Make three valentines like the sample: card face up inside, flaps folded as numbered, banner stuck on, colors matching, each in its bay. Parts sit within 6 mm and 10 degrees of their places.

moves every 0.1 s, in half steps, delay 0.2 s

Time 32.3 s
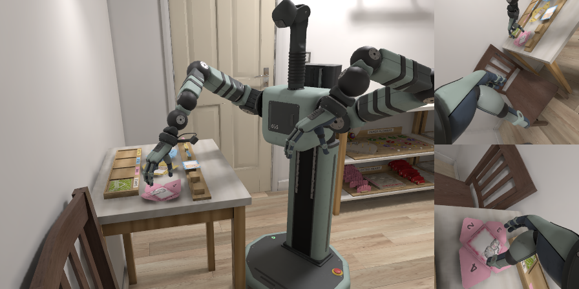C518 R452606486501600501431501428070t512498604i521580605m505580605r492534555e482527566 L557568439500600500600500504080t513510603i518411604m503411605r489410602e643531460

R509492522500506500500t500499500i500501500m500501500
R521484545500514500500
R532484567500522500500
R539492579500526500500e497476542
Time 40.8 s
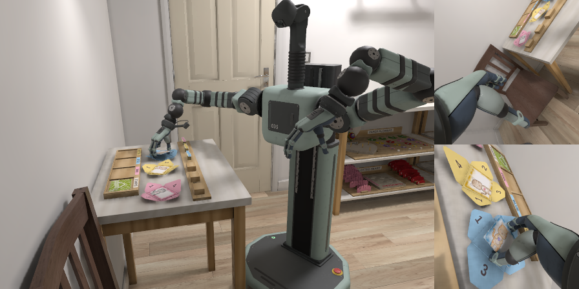C518 R436616575501600501424501435056t512505604i520573605m505574605r492534556e485568649 L557568439500600500600500504080t513510603i518411604m503411605r489410602e643531460

Rt500497500i500503500m500503500
R500496502t500494500i500506500m500506500
R500494502t500493500i500507500m500507500
R502492500t500495500
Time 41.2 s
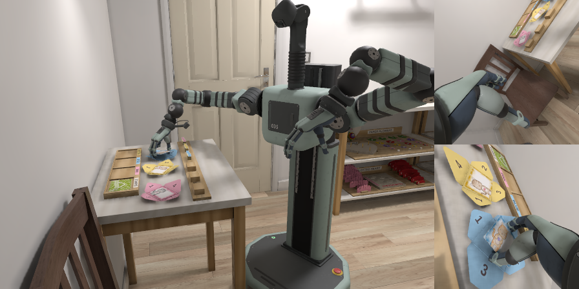C518 R436616575501600501424501435058t512504604i520575605m505575605r492534556e485568649 L557568439500600500600500504080t513510603i518411604m503411605r489410602e643531460

R502488500
R502482500
R502472501
R502466501
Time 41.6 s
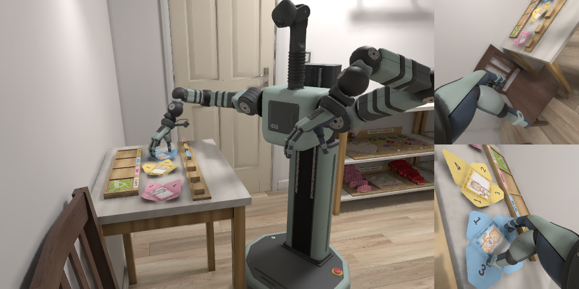C518 R436614575501600501424501435070t512498604i520580605m505580605r492534556e485567648 L557568439500600500600500504080t513510603i518411604m503411605r489410602e643531460

R502460501499500502500
R502462501
R502476501
R502490500
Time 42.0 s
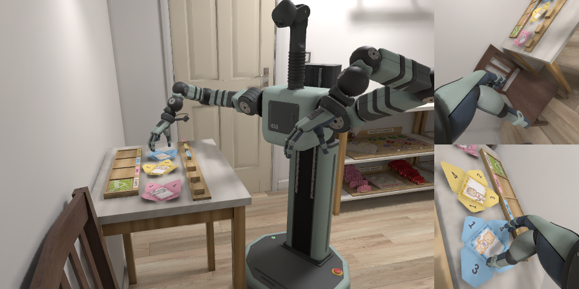C518 R436607575500600500424500435070t512498604i520581605m505581605r492534556e485565648 L557568439500600500600500504080t513510603i518411604m503411605r489410602e643531460

hold
hold
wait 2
Rm500499500
Rt500498500i498503500m499488498
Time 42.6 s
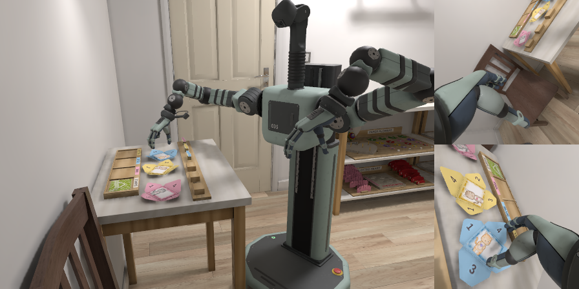C518 R436605575500600500424500435070t512498604i520581605m505581605r492534556e484564648 L557568439500600500600500504080t513510603i518411604m503411605r489410602e643531460

Rt500495500i495506500m499467485
Rt500493499i494507499m499461469
Rt501494499i495505499m500469460
Ri498502499m500486472
Ri498501499m501496486
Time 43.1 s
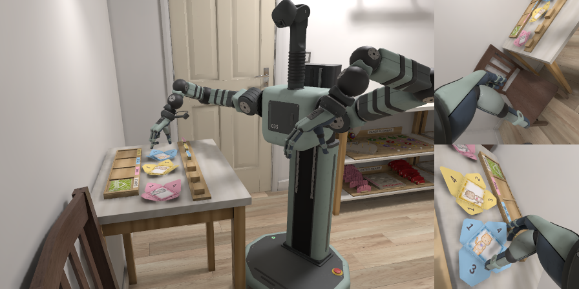C518 R436605575500600500424500435063t512493604i516587605m504551592r492534556e484564648 L557568439500600500600500504080t513510603i518411604m503411605r489410602e643531460

Rt500499500m501499495
Ri499501500
R506496501501494498500t500503501i500492501
R518488496503482495500t500507501i500489498
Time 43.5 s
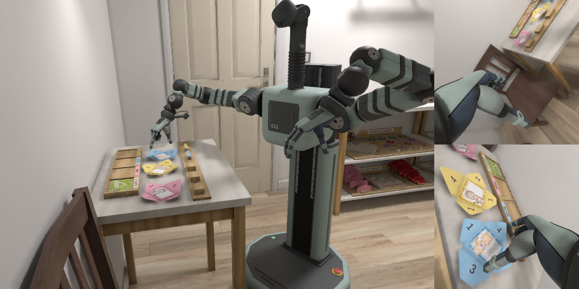C518 R436605575500600500424500435061t513489603i513588604m505537563r492534556e484564648 L557568439500600500600500504080t513510603i518411604m503411605r489410602e643531460

R527484492507472494500t500509500i500491498
R533488490509468494500t500508497i500494494
R533492490508464492500t500505496
R533496490510462491500t500504494
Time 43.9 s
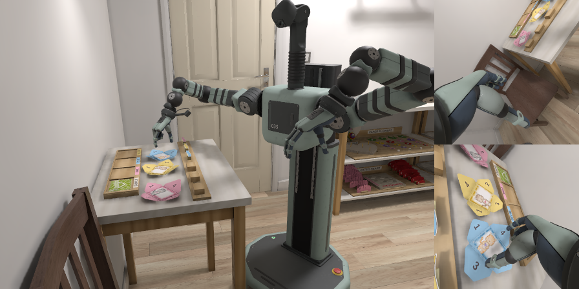C518 R440603574503600504434505425048t513497604i513578602m505537562r492534556e484562647 L557568439500600500600500504080t513510603i518411604m503411605r489410602e643531460

R533498490511462493500t500504499i500497500
R533500490511464493500t500510500i501491499m500500498r500500498
R533504490511464493500t499501498i500501499m499500500r501500500
R531510491511464495500i500503499m500500501r500500501
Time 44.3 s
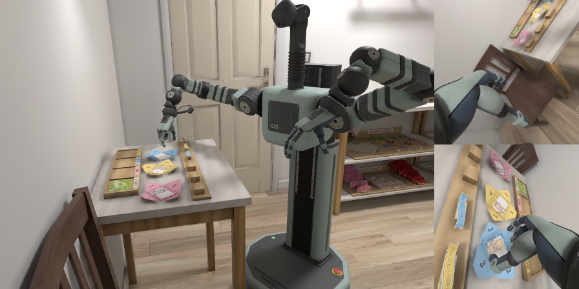C518 R447603572506599513457514411040t513503600i513574599m505537562r492534556e482556645 L557568439500600500600500504080t513510603i518411604m503411605r489410602e643531460

R527516492512464497500m500500501r500500501
R521522493510466498500
R514526497508472498500
R510528498506482499500
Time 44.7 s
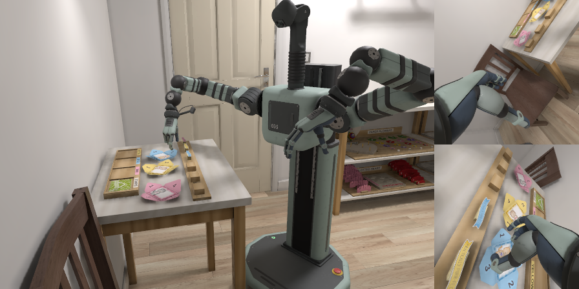C518 R452605570505597522482523404040t512504598i513575598m505537562r492534556e481551641 L557568439500600500600500504080t513510603i518411604m503411605r489410602e643531460

R506522499
R502510501500498500500
hold
R502500501
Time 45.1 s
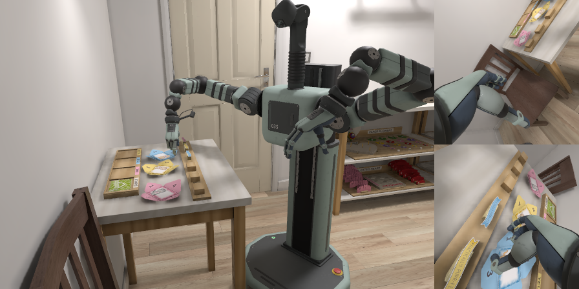C518 R454610570503596526493526404040t512503597i513575598m505537562r492534556e479549639 L557568439500600500600500504080t513510603i518411604m503411605r489410602e643531460

hold
R502508501
R501522504
R499528502500498502500
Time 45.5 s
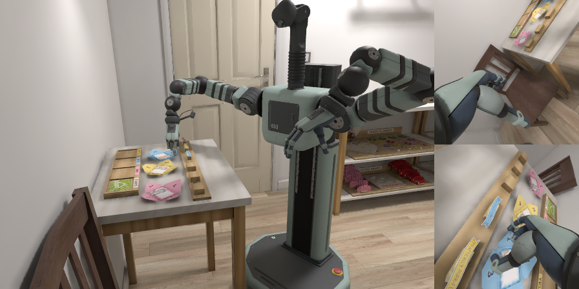C518 R454611570503597526493526404040t512503597i513575598m505537562r492534556e479549639 L557568439500600500600500504080t513510603i518411604m503411605r489410602e643531460

R498522500
R495510497
R490502490
R486500491
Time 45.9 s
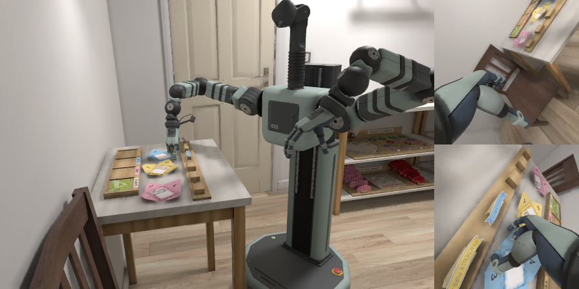C518 R454616570502596526494526404040t512503597i513575598m505537562r492534556e479550639 L557568439500600500600500504080t513510603i518411604m503411605r489410602e643531460

R487500497
R491496504
R494490508
R494484510
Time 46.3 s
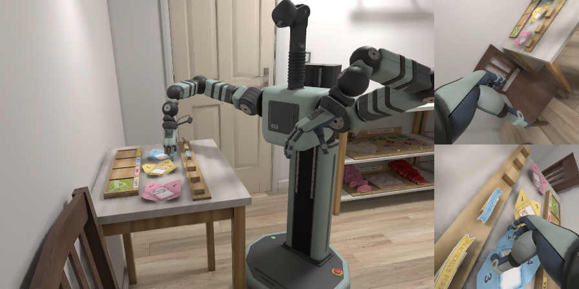C518 R451616569502596526493526404040t512503597i513575598m505537562r492534556e478548637 L557568439500600500600500504080t513510603i518411604m503411605r489410602e643531460

R494480512
R490476517
R482472527
R475478533
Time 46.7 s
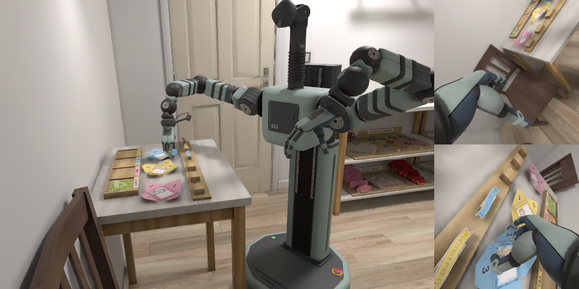C518 R449613571502596526494526404040t512503597i513575598m505537562r492534556e478548638 L557568439500600500600500504080t513510603i518411604m503411605r489410602e643531460

R472488537
R472504537
R473516533
R479524525
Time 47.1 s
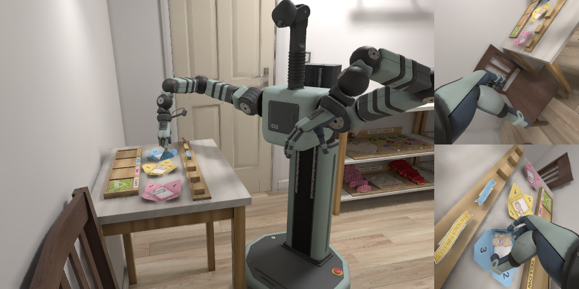C518 R443609577502597526494526404040t512503597i513575598m505537562r492534556e479548639 L557568439500600500600500504080t513510603i518411604m503411605r489410602e643531460

R488526517
R494508510500500500500
R495476505
R491454504492500500500
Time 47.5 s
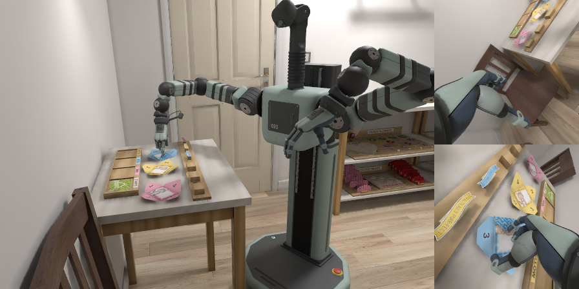C518 R439614582502597526494526404040t512503597i513575598m505537562r492534556e479551640 L557568439500600500600500504080t513510603i518411604m503411605r489410602e643531460

R483452506478500501500
R473464508470500503500
R463476510466500504500
R457488510466500504500
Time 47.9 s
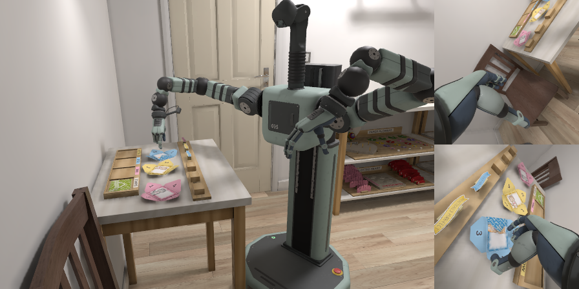C518 R436606582502599516493516402040t512503597i513575598m505537562r492534556e480551641 L557568439500600500600500504080t513510603i518411604m503411605r489410602e643531460

R455498510466500502500
R456508512468500503500
R460516511468502503500
R469524509474502502500
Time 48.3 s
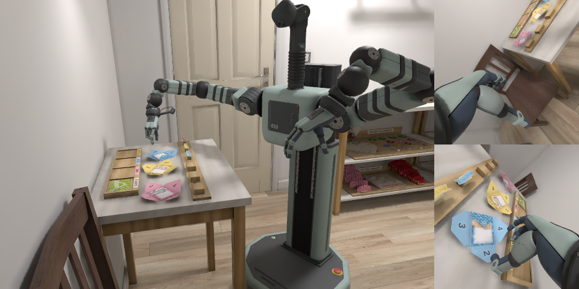C518 R428604583501600495493495400040t512503597i513575598m505537562r492534556e481555644 L557568439500600500600500504080t513510603i518411604m503411605r489410602e643531460

R481530506482500502500
R491524504
R498512500
hold
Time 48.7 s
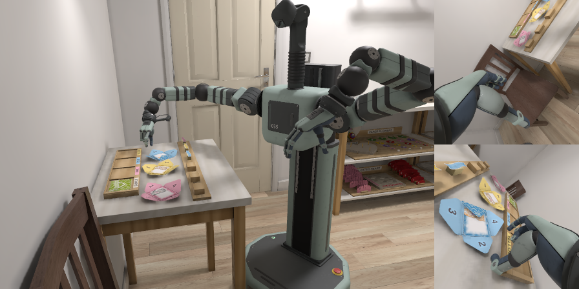C518 R420610585499597475493475403040t512503597i513575598m505537562r492534556e481559644 L557568439500600500600500504080t513510603i518411604m503411605r489410602e643531460

hold
R502496501498500500500
hold
hold
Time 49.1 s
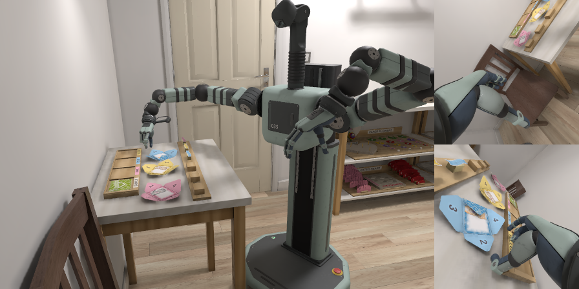C518 R420611584499597475493475403040t512503597i513575598m505537562r492534556e481559644 L557568439500600500600500504080t513510603i518411604m503411605r489410602e643531460

R502516500
R504530499
R504528499
R503514497
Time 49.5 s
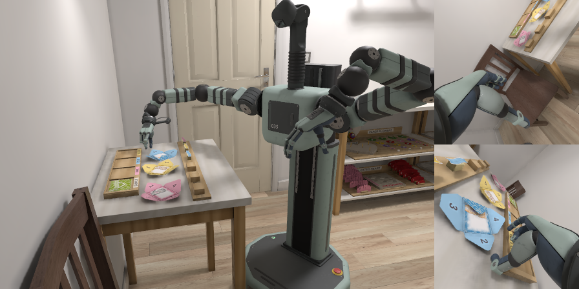C518 R420613584499597474493474404040t512503597i513575598m505537562r492534556e481559644 L557568439500600500600500504080t513510603i518411604m503411605r489410602e643531460

R512504489
R518498481
R517494484
R512488491t501500500
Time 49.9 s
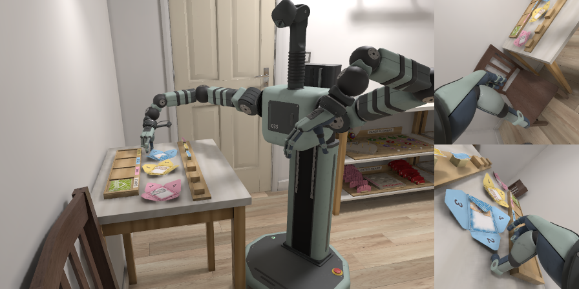C518 R421616583499597475493475404040t512503597i513575598m505537562r492534556e482561644 L557568439500600500600500504080t513510603i518411604m503411605r489410602e643531460

R510482491
R513476487
R520474479
R527472473
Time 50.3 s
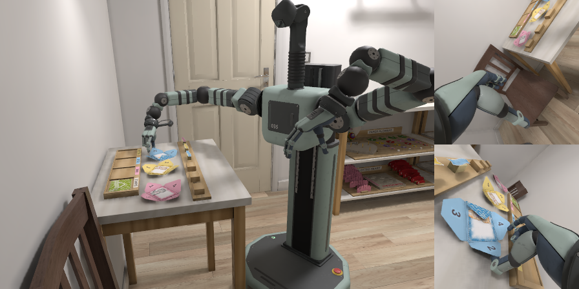C518 R424614580499597474493474404040t513503597i513575598m505537562r492534556e483562646 L557568439500600500600500504080t513510603i518411604m503411605r489410602e643531460

R532482468
R533494466
R531512466
R528520469
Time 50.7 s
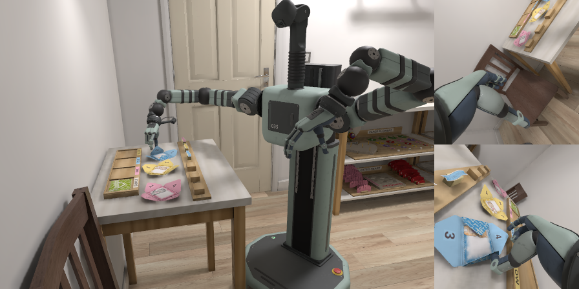C518 R428610575499597475493474404040t513503597i513575598m505537562r492534556e484564647 L557568439500600500600500504080t513510603i518411604m503411605r489410602e643531460

R520526481
R514520491
R510492500
R512460506
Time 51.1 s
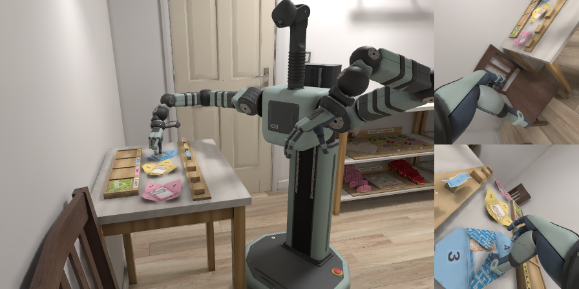C518 R434614569499597475493475404040t513503597i513575598m505537562r492534556e485566648 L557568439500600500600500504080t513510603i518411604m503411605r489410602e643531460

R522446524
R536454541e525532519
R549478554e537544526
R553502560e544544529
